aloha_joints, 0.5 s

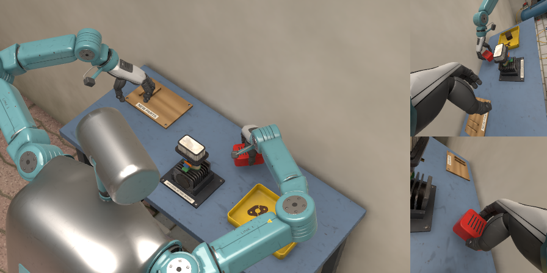R joints 111 26 -105 85 92 -43 10, 605 -40 76, 0 0 -100, 63 78 0, 49, tips 15 15 124, 20 79 125, 4 79 125. L joints 145 75 -105 123 110 -68 5, 437 253 242, 0 0 -100, -71 71 0, 50, tips 15 -14 124, 21 -79 126, 4 -79 126. Torso joints 209. Base. Camera -411 -739 1680, 47 41 -78, 66 -75 1
[2.524, 1.303, -1.833, 2.145, 1.922, -1.194, 0.091, 0.52, 0.015, -0.014, 0.124, 0.021, -0.079, 0.126, 0.004, -0.079, 0.126, 1.932, 0.451, -1.834, 1.488, 1.610, -0.743, 0.174, 0.52, 0.015, 0.015, 0.124, 0.020, 0.079, 0.125, 0.004, 0.079, 0.125, 0.209, 0.000, 0.000, 0.000]

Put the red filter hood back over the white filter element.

[2.524, 1.304, -1.833, 2.145, 1.922, -1.194, 0.090, 0.52, 0.015, -0.014, 0.124, 0.021, -0.079, 0.126, 0.004, -0.079, 0.126, 2.241, 0.419, -1.807, 1.668, 1.631, -0.930, 0.594, 0.36, 0.019, 0.054, 0.113, 0.020, 0.053, 0.119, 0.005, 0.064, 0.121, 0.209, 0.000, 0.000, 0.000]
